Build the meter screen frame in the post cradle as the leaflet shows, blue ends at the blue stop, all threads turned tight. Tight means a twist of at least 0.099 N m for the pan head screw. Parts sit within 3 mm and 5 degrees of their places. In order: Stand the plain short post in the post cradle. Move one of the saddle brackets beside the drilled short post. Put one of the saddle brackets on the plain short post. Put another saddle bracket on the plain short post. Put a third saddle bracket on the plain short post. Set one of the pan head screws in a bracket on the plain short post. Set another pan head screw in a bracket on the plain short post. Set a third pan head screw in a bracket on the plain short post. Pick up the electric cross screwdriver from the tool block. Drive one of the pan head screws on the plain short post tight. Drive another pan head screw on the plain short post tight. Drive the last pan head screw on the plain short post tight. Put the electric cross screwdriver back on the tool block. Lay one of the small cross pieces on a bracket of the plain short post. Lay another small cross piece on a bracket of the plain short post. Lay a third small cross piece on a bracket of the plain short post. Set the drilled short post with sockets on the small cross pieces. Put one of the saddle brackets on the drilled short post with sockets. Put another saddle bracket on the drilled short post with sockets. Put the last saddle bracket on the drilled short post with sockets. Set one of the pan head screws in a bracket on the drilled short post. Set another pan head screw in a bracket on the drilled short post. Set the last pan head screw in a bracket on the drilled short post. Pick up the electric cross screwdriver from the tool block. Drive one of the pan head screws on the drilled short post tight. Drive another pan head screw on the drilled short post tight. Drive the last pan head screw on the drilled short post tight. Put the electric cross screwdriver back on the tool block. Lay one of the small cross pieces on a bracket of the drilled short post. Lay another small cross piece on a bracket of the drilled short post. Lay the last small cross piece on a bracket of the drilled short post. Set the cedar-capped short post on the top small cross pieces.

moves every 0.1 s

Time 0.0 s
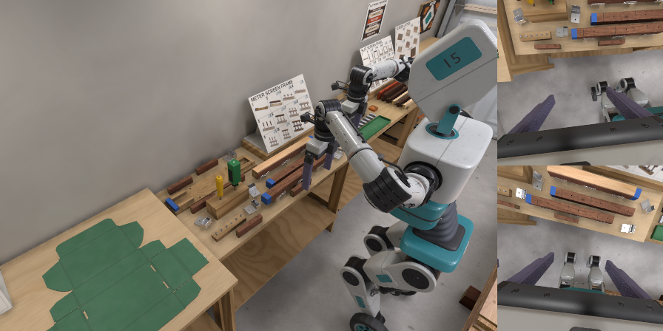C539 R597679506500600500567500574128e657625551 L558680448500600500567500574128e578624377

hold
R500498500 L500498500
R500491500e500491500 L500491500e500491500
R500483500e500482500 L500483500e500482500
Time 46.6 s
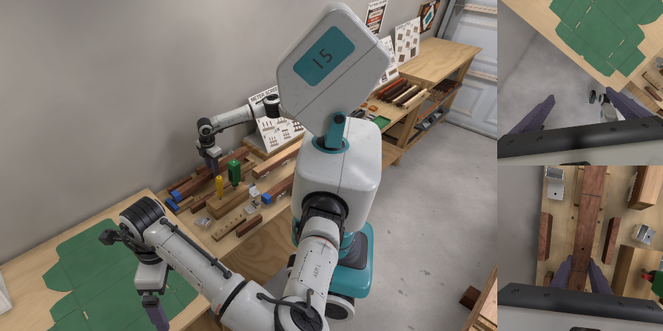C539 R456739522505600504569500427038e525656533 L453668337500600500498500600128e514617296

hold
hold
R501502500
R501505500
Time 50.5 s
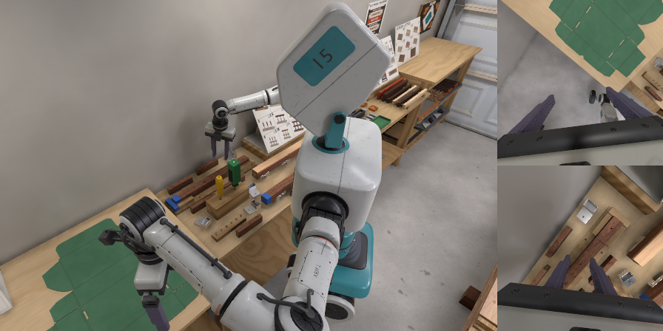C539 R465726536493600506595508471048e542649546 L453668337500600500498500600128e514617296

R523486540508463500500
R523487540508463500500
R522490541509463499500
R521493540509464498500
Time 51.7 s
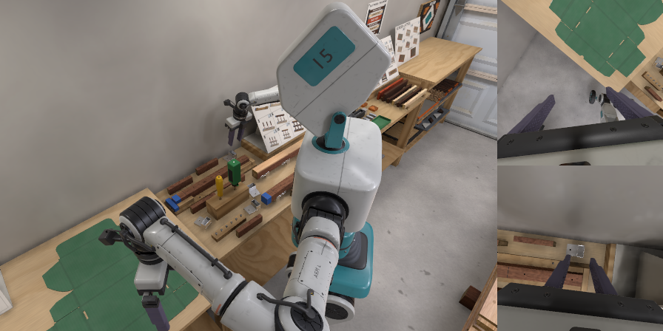C539 R480727568483597519574500567048e566647554 L453668337500600500498500600128e514617296

hold
hold
hold
R500504501
R499511502
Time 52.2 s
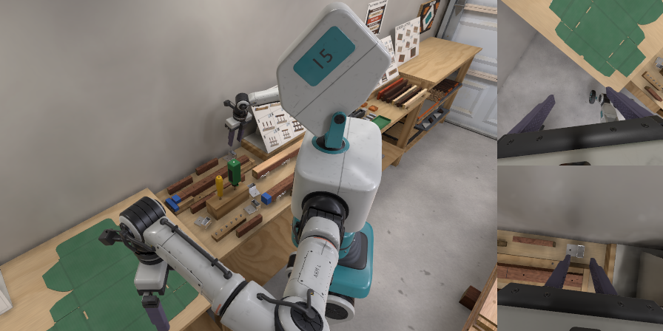C539 R480728569483597519574500567048e566648554 L453668337500600500498500600128e514617296

R498521504
R497529506
R496534507
R494534506
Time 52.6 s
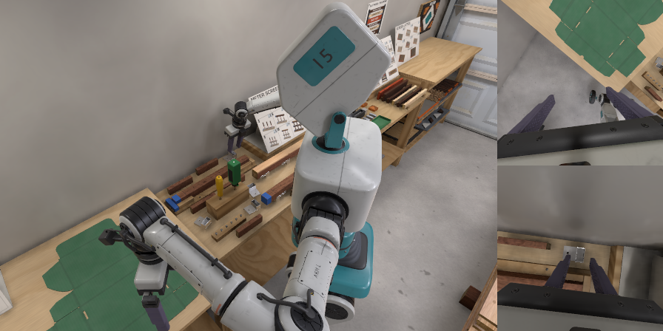C539 R479740571483597519574500567048e562652553 L453668337500600500498500600128e514617296

R495528506
R496521504
R497512502
R499506501
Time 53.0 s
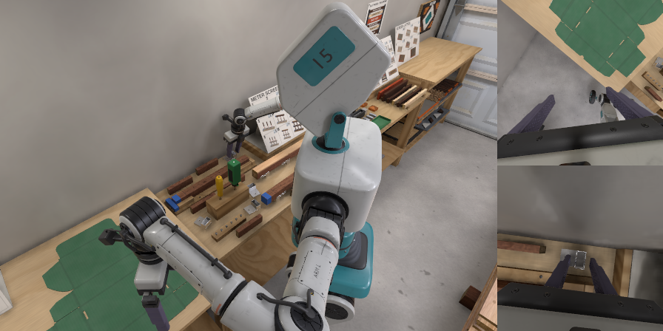C539 R477749573483597519574500567048e558656552 L453668337500600500498500600128e514617296

hold
R500501501
hold
R499501500
hold
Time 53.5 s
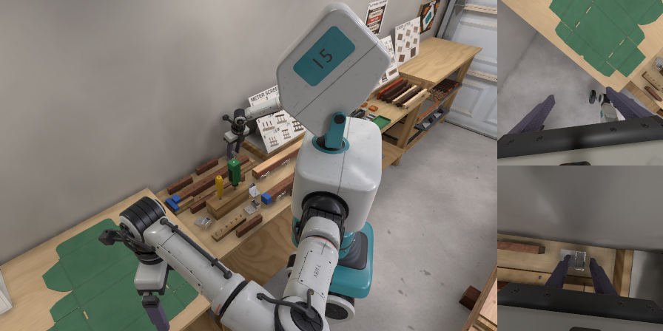C539 R477750573483597519574500567048e558656552 L453668337500600500498500600128e514617296

hold
R500499500500500500460
R500499500500500500460
R500500500500500500460
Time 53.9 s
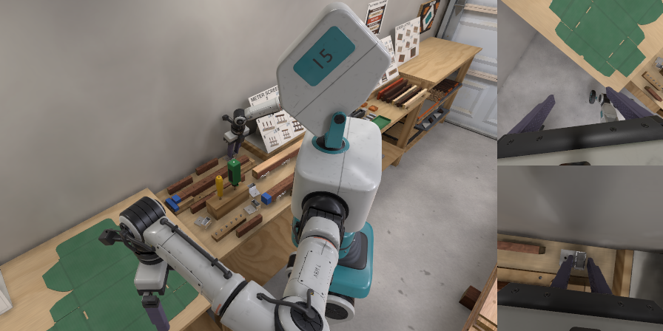C539 R477750573483597519574500567035e558656552 L453668337500600500498500600128e514617296

R500500500500500500465
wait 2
R500499500
R500493500
R501485499
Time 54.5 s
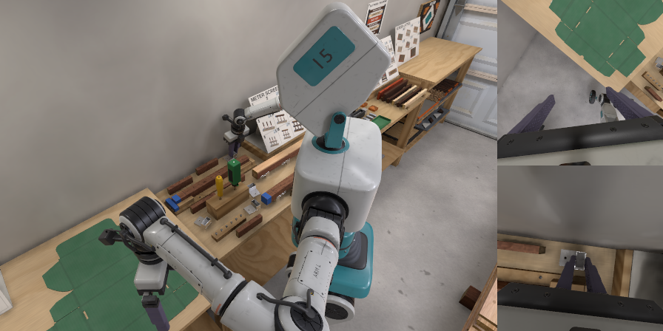C539 R477750573483597519574500567023e558656552 L453668337500600500498500600128e514617296

R504473496
R509464491
R520462482
R534467474
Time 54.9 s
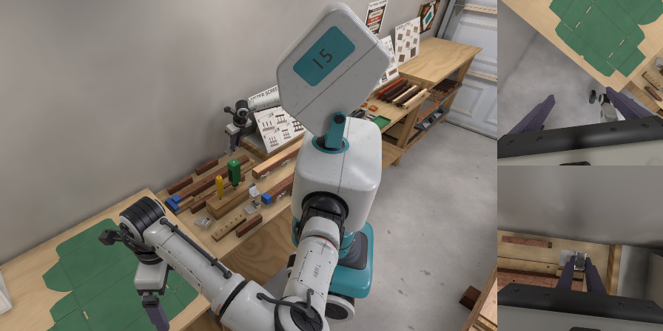C539 R482735569482596520574500567023e566650554 L453668337500600500498500600128e514617296

R547474472
R555481472
R560488475
R562492479
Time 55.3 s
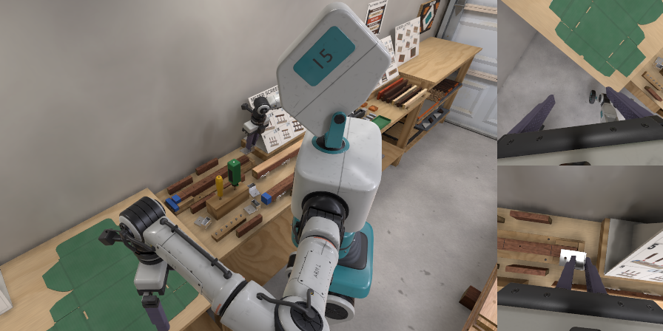C539 R504726557482596520574500567023e589647555 L453668337500600500498500600128e514617296

R564494483
R565496487499499499500e565495480
R566498491e568497471 Le499501500
R567500495e568497461
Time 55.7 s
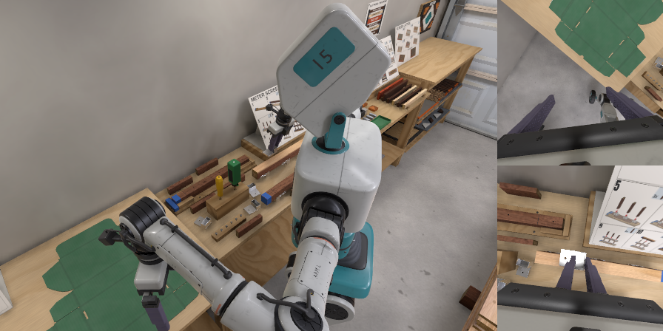C539 R532723551482596520573500568023e617645545 L453668337500600500498500600128e514617296

R567503500e566494452
R565507505e558492447
R557512509
R548517512
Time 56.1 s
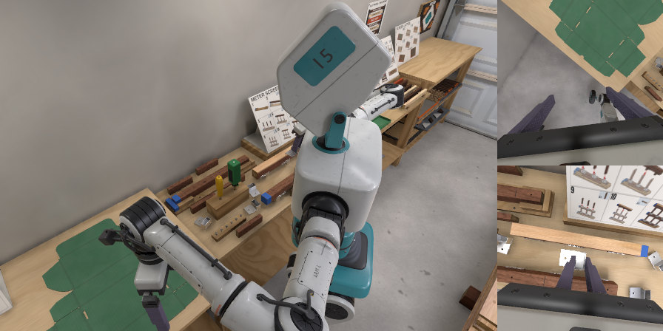C539 R559726552482596519573500568023e642641523 L453668337500600500498500600128e514618296

R532522511
R517523507e504503494
R506517503
R501509501
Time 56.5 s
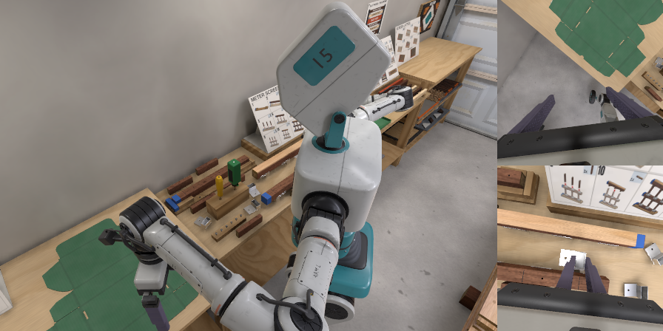C539 R568735555482597519573500568023e645641518 L453668337500600500498500600128e514617296

R500504500
hold
R500500500
R500500500
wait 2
